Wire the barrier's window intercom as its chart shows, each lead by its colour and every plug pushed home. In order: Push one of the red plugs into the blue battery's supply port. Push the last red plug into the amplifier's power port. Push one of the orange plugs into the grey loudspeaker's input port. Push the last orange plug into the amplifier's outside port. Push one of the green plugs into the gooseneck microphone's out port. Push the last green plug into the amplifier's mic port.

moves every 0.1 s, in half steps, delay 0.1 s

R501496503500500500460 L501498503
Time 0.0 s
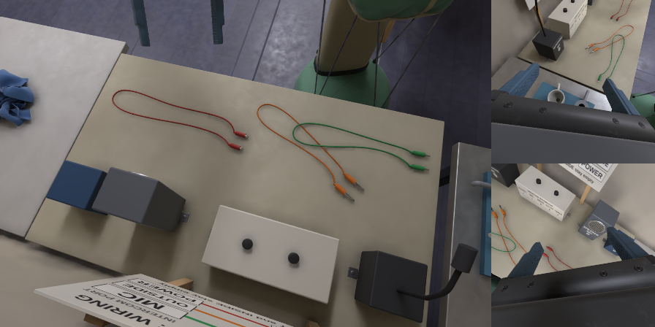C571 R469590332497568427415460466110e422601479 L634611277418556488499520598110e734671351

R504514501501494498460
R505540498504486495460
R506570496505478491460
R507598492509470486460e502506518
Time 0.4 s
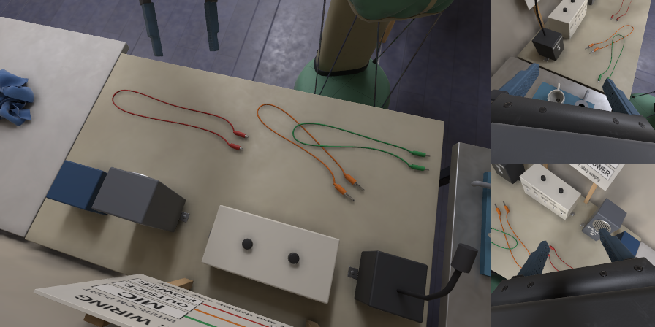C571 R469599331507570429417464457069e423601482 L634611277418556488499520598110e734671351

R507612492510464484460e501514504
R506620489510462482500e498512495
R505620491510462482500e495514483
R507622492512462485500e491518465
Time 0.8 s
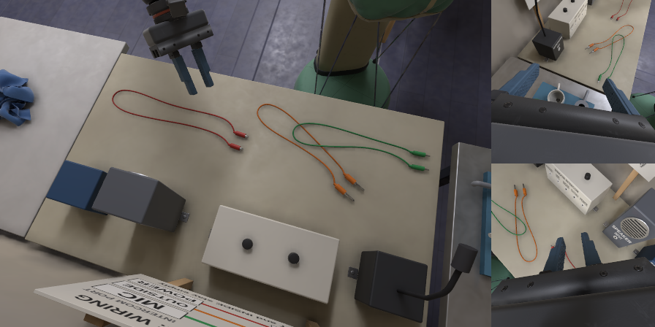C571 R470625329534572440429478434029e423603484 L634611277418556488499520598110e734671351

R507618492512462485500
R507618492510460484500 L503494503
R506612496510464484500
R506604496509466486500
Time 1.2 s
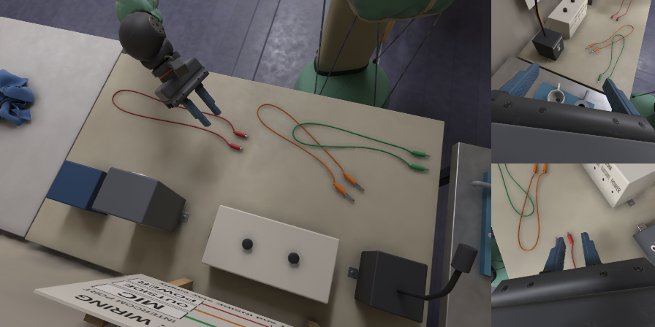C571 R471651327557571458448492415029e421607475 L634611277418556488499520598110e734671351

R505584498508472490500
R503562499507478492500e491518446
R502542501504484495500
R502528501501490496500
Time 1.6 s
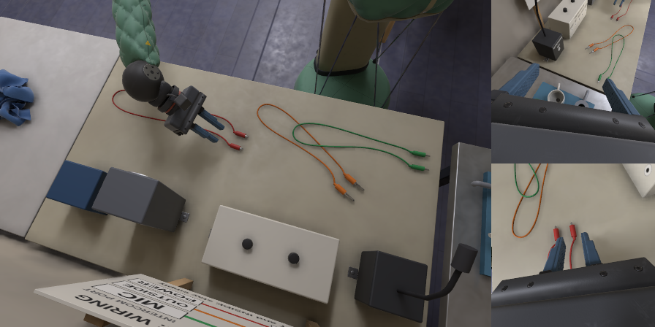C571 R472666326568568472464499407029e419609466 L634611277418556488499520598110e734671351

R502514501503494499500
R502504501
R502498501500500500500
R501496503
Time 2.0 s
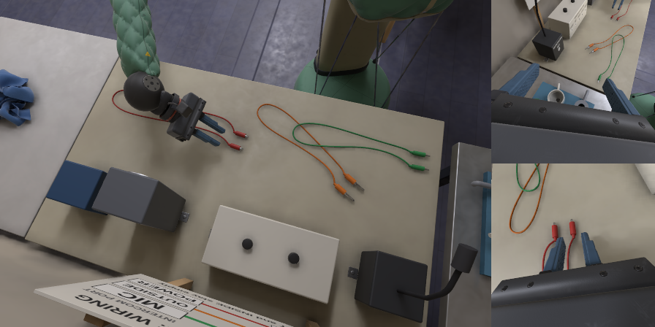C571 R472669326570567475466500406029e419610464 L634611277418556488499520598110e734671351

hold
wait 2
R503494503
R503492503
hold
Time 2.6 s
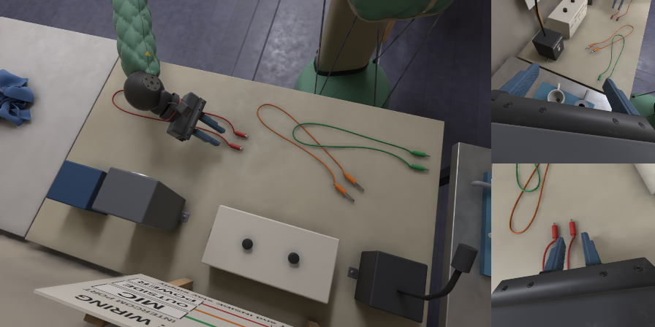C571 R472669326570567475466500406029e419609464 L634611277418556488499520598110e734671351

hold
hold
R516508497500502500500
R530520493500506500500
R535526491
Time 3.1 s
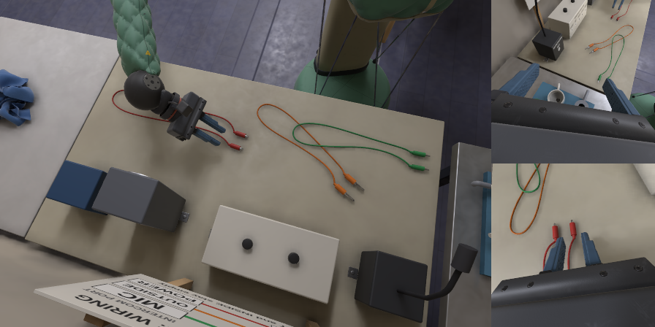C571 R474670325569567474465500406029e419609463 L634611277418556488499520598110e734671351

R530524492500504500500
R523518493
R518514498500502500500
R513508498
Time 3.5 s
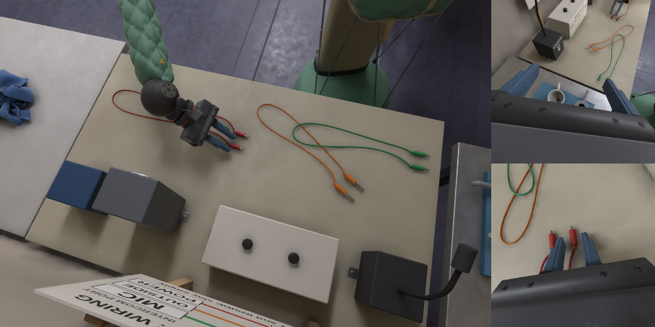C571 R479675323569567472462500407029e419610460 L634611277418556488499520598110e734671351

R508504501
R506500502
hold
R502496501
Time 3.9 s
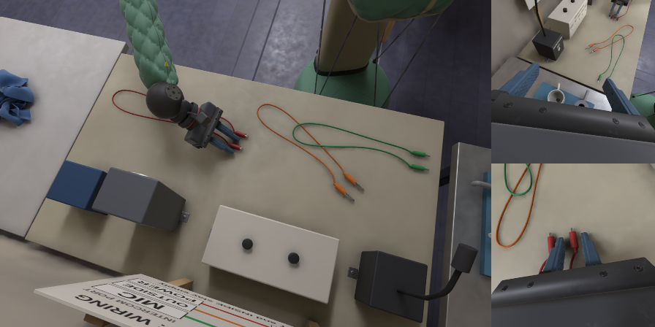C571 R481677323569567472462500408029e419610459 L634611277418556488499520598110e734671351

R500496500499500502472
hold
R501496503500500500500
hold
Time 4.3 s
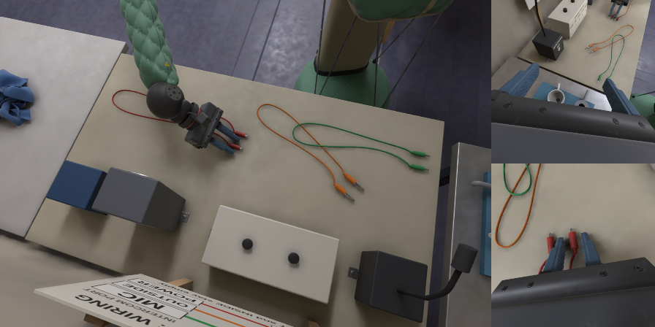C571 R481677323568568472462500407013e419610459 L634611277418556488499520598110e734671351

hold
hold
hold
hold
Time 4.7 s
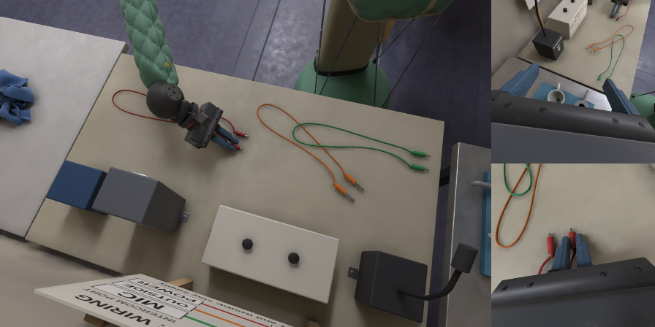C571 R481677323568567472462500408012e419610459 L634611277418556488499520598110e734671351

R493468502500504500500
R478440501500512500500
R448428499500528500500
R418436497500542500500e506496551
R398452496498552499500e508496556
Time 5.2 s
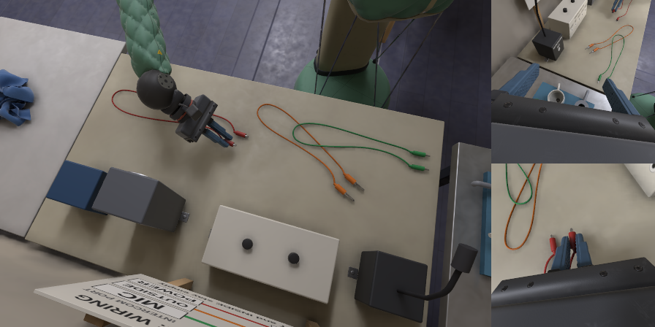C571 R472666322563568463449501414012e420608469 L634611277418556488499520598110e734671351

R392472494498556499500e509486548
R389488495500558500500e508480543
R389494497499558502500
R389494497499556502500
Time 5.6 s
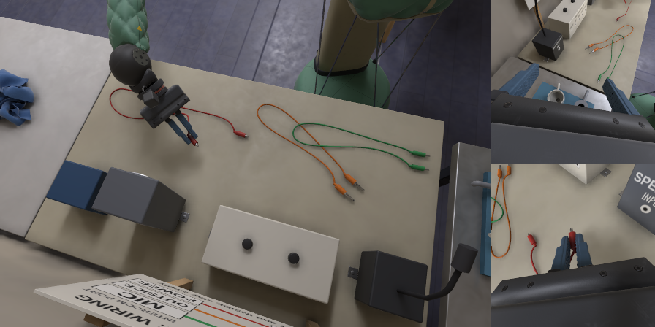C571 R449661321544567440419501442012e422604480 L634611277418556488499520598110e734671351

R386496499500556500500
R384498500500558500500e505462504
R386498500499558502500e504458495
R384496500499558502500e503452486
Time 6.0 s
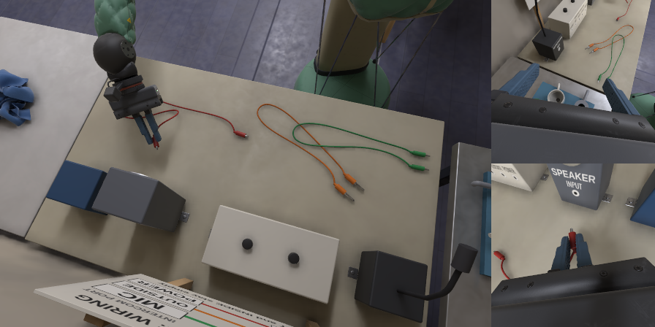C571 R424661321516567428402501480012e424595484 L634611277418556488499520598110e734671351

R386498500499558502500e500456475
R398504496499552502500
R411510488500544500500
R438518476500528500500
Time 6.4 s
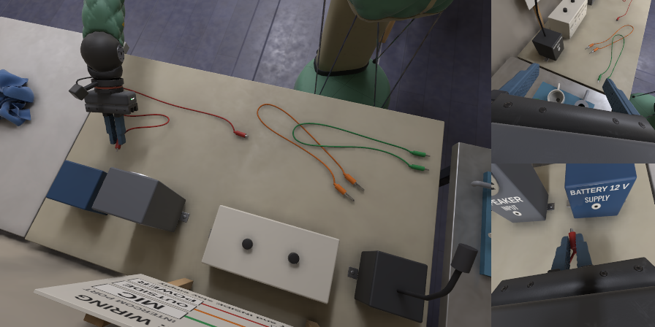C571 R401661320487567427402501519012e424589480 L634611277418556488499520598110e734671351

R462524470501516503500
R480522472
R492514480
R499504491
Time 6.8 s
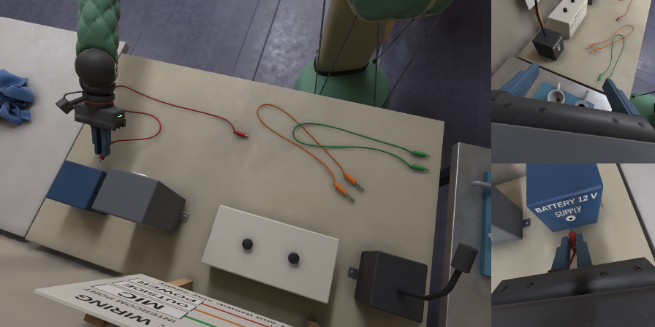C571 R393666314479567429404500529012e422592473 L634611277418557488499520598110e734671351

hold
hold
hold
R502498501
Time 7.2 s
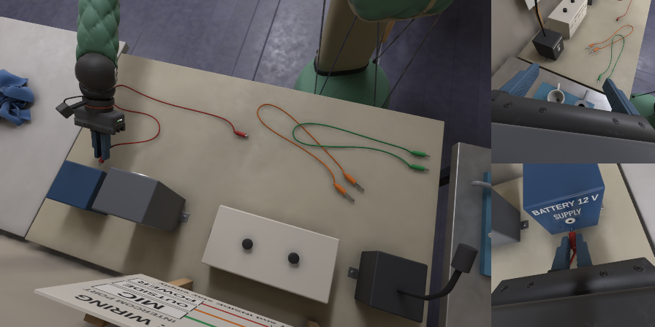C571 R393667313478567429404500529012e422592472 L634611277418556488499520598110e734671351

R501498496
R501498492
R500498489
R497496490
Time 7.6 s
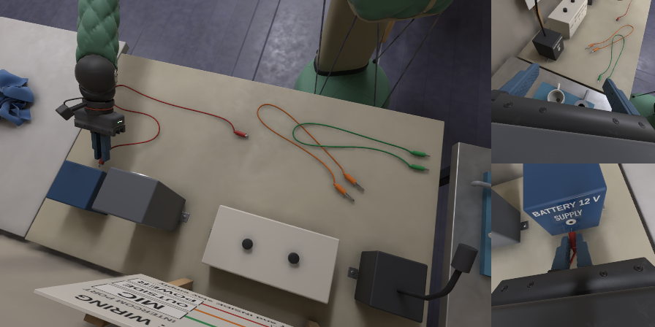C571 R392667312479567429404500529012e421593470 L634611277418556488499520598110e734671351

R498494493
R498494493
R499496491
R499496491498500499500
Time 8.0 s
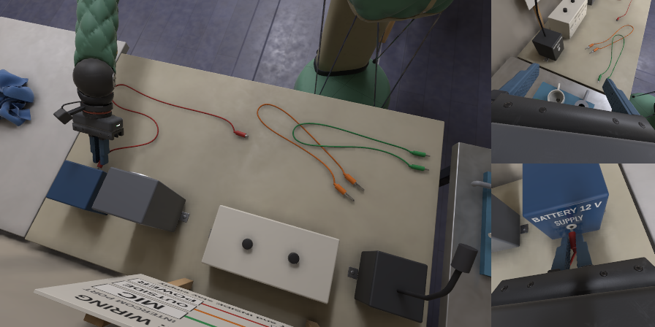C571 R391667309479567429404500529012e421594469 L634611277418556488499520598110e734671351

R501496492
R500496489
R498496487
R498496487497498501500
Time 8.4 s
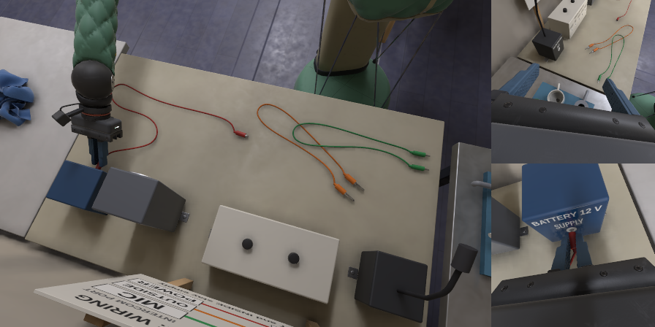C571 R391667308479568429404500529012e421594467 L634611277418556488499520598110e734671351

R497496484
R497496484
hold
hold
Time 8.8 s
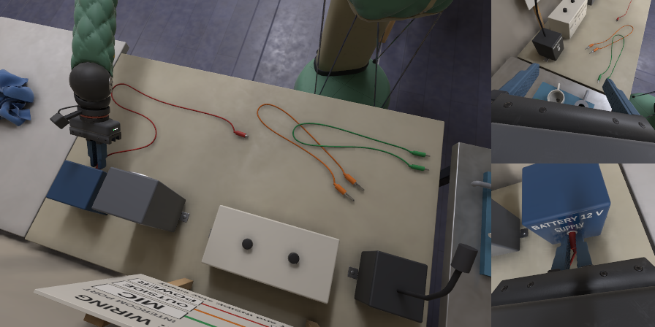C571 R391667307479568430404500528012e420595466 L634611277418556488499520598110e734671351

hold
R501496496
R503496503
R504496506
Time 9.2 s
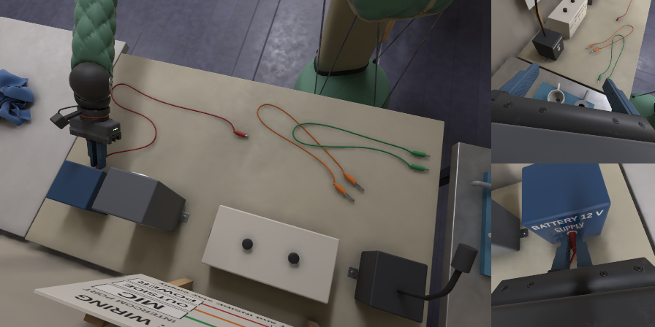C571 R391667307479567429404500529012e421594467 L634611277418556488499520598110e734671351

R505496504
hold
hold
hold
R506496502500500500517
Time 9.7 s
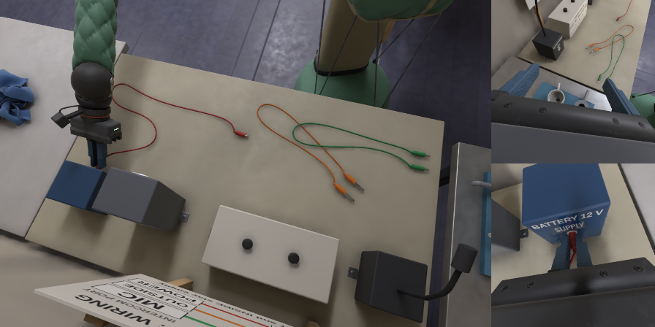C571 R391667307479566428404500529012e421594467 L634611277418556488499520598110e734671351

R504496501
hold
hold
hold
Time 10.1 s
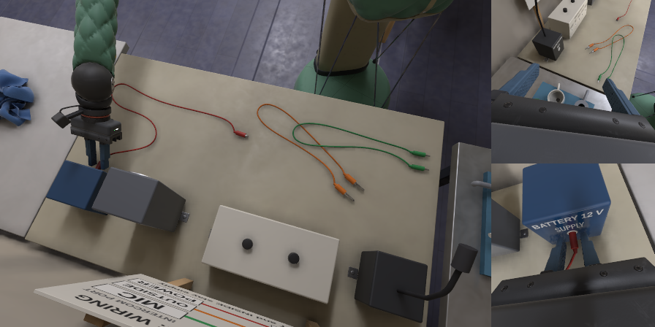C571 R391667307478567429404500529029e421594467 L634611277418556488499520598110e734671351

hold
hold
R507476517
R516456533500498500500
R541444548500486500500
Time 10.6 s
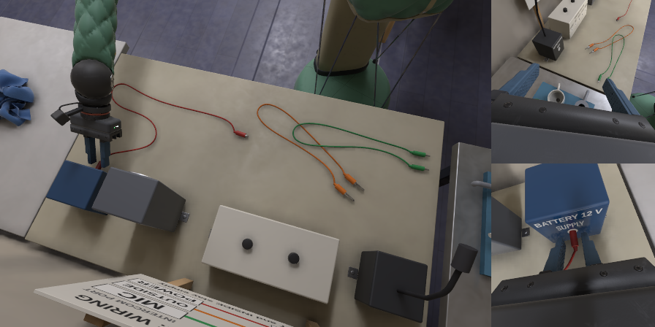C571 R392663310479567428404500528029e422592471 L634611277418556488499520598110e734671351

R566446555500472500500
R587460549500460500500e511494548
R600478541500450500500e505522540
R605494532501446498500e500542525
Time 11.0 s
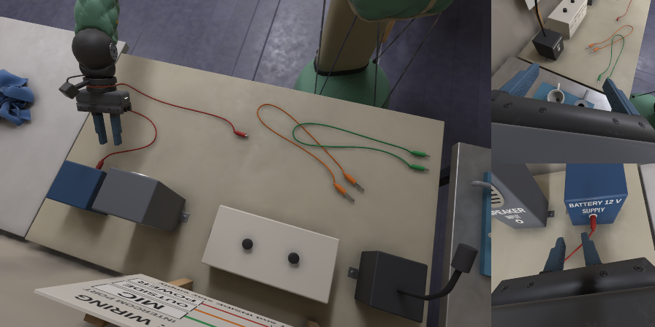C571 R409656320498567426400500502029e425589484 L634611277418556488499520598110e734671351

R604500530501446498500e498548518
R603502527500446500500e495550507
R604500530500446500500e494550498
R603498532502446501500e494540494
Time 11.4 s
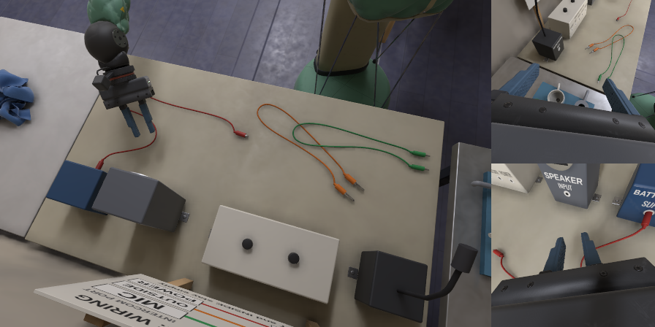C571 R430656326526567431407500464029e425598489 L634611277418556488499520598110e734671351

R605500532502444501500e492540487
R605502532501444498500
R601502531501446498500
R601506533502448501500
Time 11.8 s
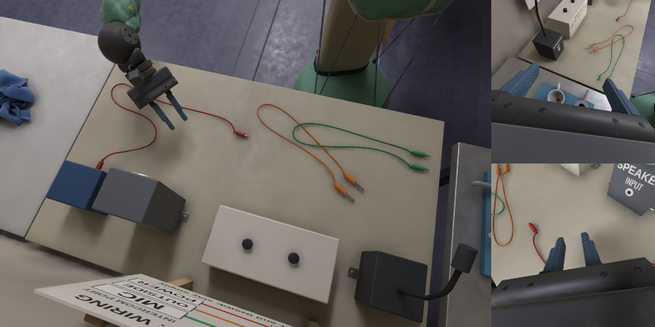C571 R449657332548568444424500435029e424604489 L634611277418556488499520598110e734671351

R601510531502448501500
R590518523501456498500e487516451
R580526513501466498500e487516451
R557530505500480500500e490512456
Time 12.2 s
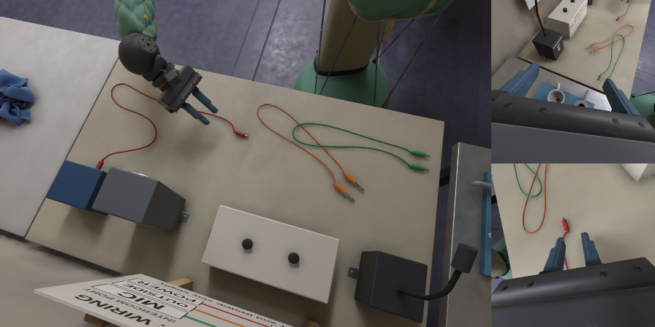C571 R469661337564568464450500413029e422606483 L634611277418556488499520598110e734671351

R539530497
R525524496500498500500
R516518497
R510508497
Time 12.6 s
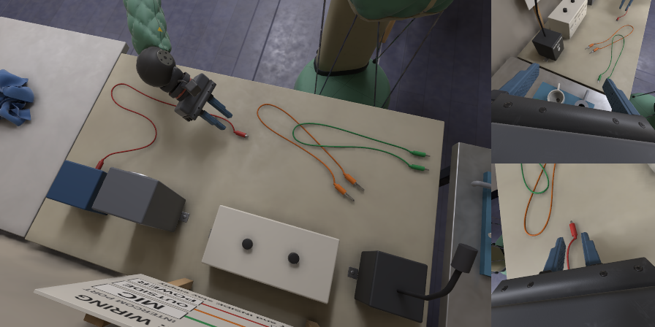C571 R477668336566568468456500410029e421607477 L634611277418556488499520598110e734671351

hold
hold
hold
R513508498500494500500
R526520492499492502500
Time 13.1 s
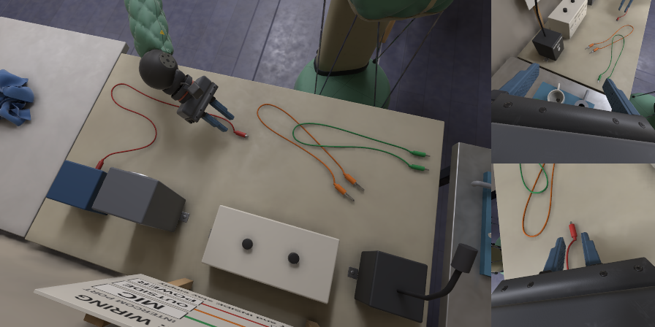C571 R478669335566568469457500410029e421607475 L634611277418556488499520598110e734671351

R529526489499492502500
R527522490500494500500
R521518495500496500500
R516512497
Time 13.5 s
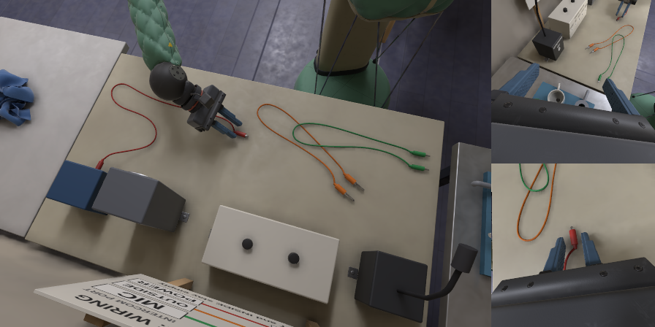C571 R483675333568568472462500408029e420608469 L634611277418556488499520598110e734671351

R511508500
R506504500
R504500499
hold
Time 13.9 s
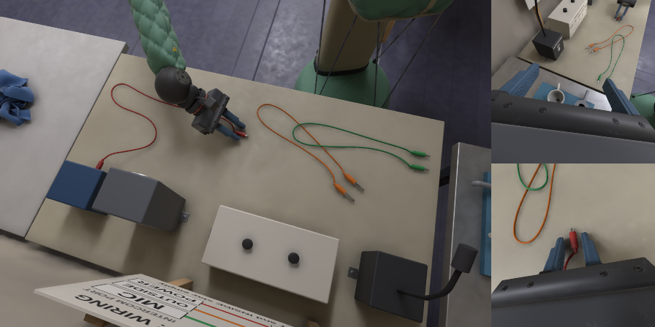C571 R485677332568568472462500408029e419608467 L634611277418556488499520598110e734671351

hold
R501496503500500500472
hold
hold
hold
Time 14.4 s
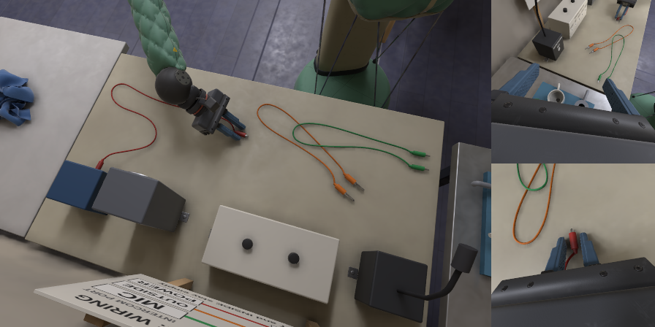C571 R485677332568568472462500408012e419608467 L634611277418556488499520598110e734671351

hold
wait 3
R501468496500506500500
R504440489500514500500
R507428475500528500500e500500506
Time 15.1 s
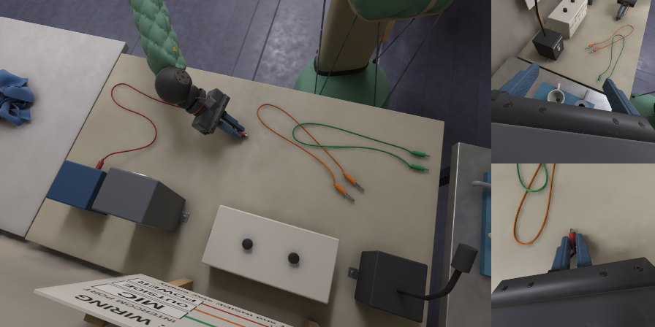C571 R485674332567568471460500408011e420608468 L634611277418556488499520598110e734671351

R508434458498542499500e500498500
R508456452500552500500e499492485
R505476449500556500500e498486476
R506486451497552501500e496486469
